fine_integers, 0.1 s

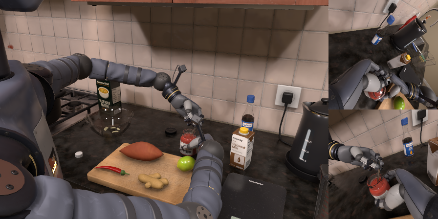R 542 290 34, -36 77 -53, 91 42 0, 53, tips 15 14 124, 24 81 125, 6 82 125, -10 40 58, -21 40 53. L 570 296 111, -12 -92 -38, -88 -8 47, 0, tips 15 -42 124, 24 -53 125, 6 -53 124, -10 -40 63, -21 -39 56. Camera 196 -504 541, 28 88 -39, 95 -30 0
54213,28972,3424,-11841,-18563,-6555,5274,1512,1360,12432,2352,8105,12507,640,8163,12488,-950,4003,5803,-2116,4012,5251,56985,29556,11056,16741,-11105,5883,0,1496,-4159,12406,2426,-5314,12545,575,-5332,12436,-963,-4028,6267,-2073,-3907,5637

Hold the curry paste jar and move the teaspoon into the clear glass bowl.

54204,28986,3434,-11841,-18566,-6554,3821,1625,3146,12159,2263,7140,12427,624,7295,12312,-950,4079,5667,-2110,4086,5193,57189,29510,11631,16738,-11109,5893,55,1696,-5759,11806,2173,-4290,12189,535,-4660,12084,-966,-4033,6034,-2029,-3929,5509
